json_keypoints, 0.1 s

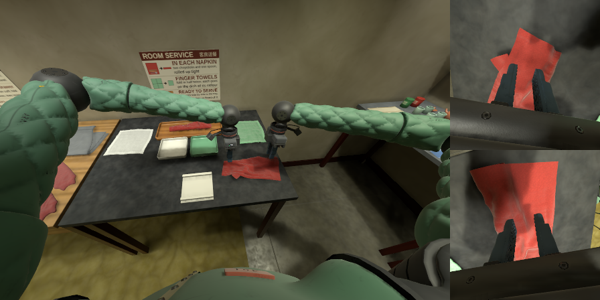R 595 -287 899, -18 10 -98, -98 1 19, 26. L 603 -90 891, -20 0 -98, 98 -1 -20, 22. Base. Head -7 46. Camera 143 -14 1432, 69 -8 -72, -12 -99 0
{"right": {"points": [617.0, -298.4, 1016.4, 617.3, -287.2, 894.7, 572.3, -286.6, 903.3]}, "left": {"points": [627.8, -90.5, 1008.5, 624.0, -90.3, 886.8, 582.6, -89.9, 895.4]}, "base": [0.0, 0.0, 0.000], "head": [-0.122, 0.800]}

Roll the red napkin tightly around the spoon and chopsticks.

{"right": {"points": [593.8, -297.9, 1016.8, 603.9, -292.1, 895.2, 558.4, -291.5, 900.0]}, "left": {"points": [600.9, -111.5, 1013.0, 607.6, -111.5, 891.4, 565.7, -111.1, 896.4]}, "base": [0.0, 0.2, 0.000], "head": [-0.123, 0.800]}
